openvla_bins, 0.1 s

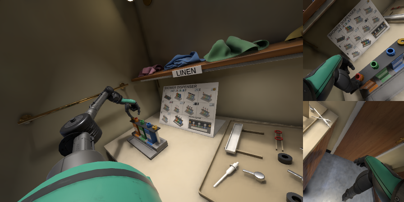R 452 269 -94, 27 92 27, 88 -35 33, 96, tips 15 -12 123, 21 106 124, 4 106 125, -13 107 122, -28 104 102. L -109 90 762, 29 91 28, -82 39 -42, 22, tips 14 -21 124, 15 -73 125, 6 -43 74, -10 -40 66, -21 -39 59. Base. Head 67 9. Camera 439, -27 -92 -27

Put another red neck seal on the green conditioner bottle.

128 128 128 128 128 128 255 128 128 128 128 128 128 128 128 128 128 128 128 128 128 128 139 126 122 130 130 130 58 128 128 128 128 128 128 128 128 128 128 128 128 128 128 128 128 128 128 128 128
